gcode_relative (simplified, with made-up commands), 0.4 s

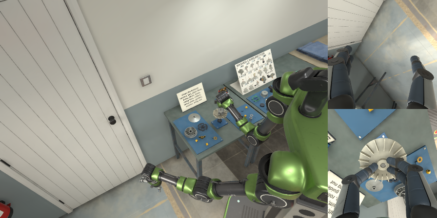R 444 -502 962, -1 0 -100, -38 92 1, 18, tips 0 -18 145, 12 17 146, -12 17 146. L 727 221 878, 48 0 -88, -88 0 -48, 126, tips 0 75 145, 12 -74 147, -12 -74 147. Base. Camera 211 614 2184, 40 -58 -71, -89 -43 -15

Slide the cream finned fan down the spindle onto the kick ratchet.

T1 G91 G1 X0.0 Y0.2 Z-47.6 A0.0 B0.0 C0.0 S3.9
